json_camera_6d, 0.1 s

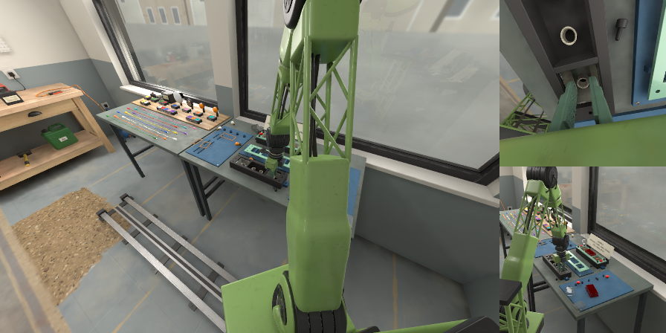R 121 51 880, 0 74 67, 53 -57 63, 22. Base. Head -16 42. Camera 1474, 0 -74 -67
{"arm": {"position": [0.121, 0.051, 0.880], "rotation": [-0.848, -0.352, 0.398, 0.531, -0.568, 0.629], "gripper": 0.022}, "base": [0.000, 0.000, 0.000], "head": [-0.279, 0.735]}

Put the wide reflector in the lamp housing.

{"arm": {"position": [0.121, 0.034, 0.876], "rotation": [-0.843, -0.355, 0.405, 0.538, -0.562, 0.628], "gripper": 0.022}, "base": [0.000, 0.000, 0.000], "head": [-0.280, 0.735]}
